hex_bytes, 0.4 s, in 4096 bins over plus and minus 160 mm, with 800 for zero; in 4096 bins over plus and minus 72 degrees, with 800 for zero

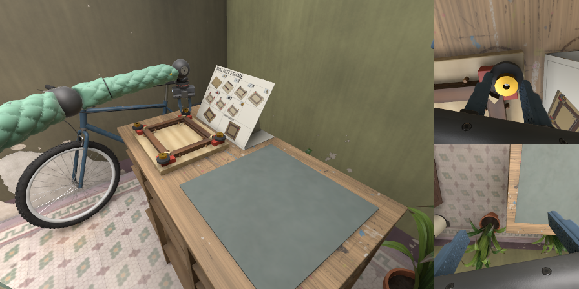R 319 37 247, 0 100 0, -77 0 64, 110. L -181 445 1043, 0 100 0, 96 0 27, 38. Base. Camera 519, -1 54 84, 100 3 0

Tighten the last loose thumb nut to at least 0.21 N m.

8008008008008008000007FF8067FE8007FD2C7A84800800800
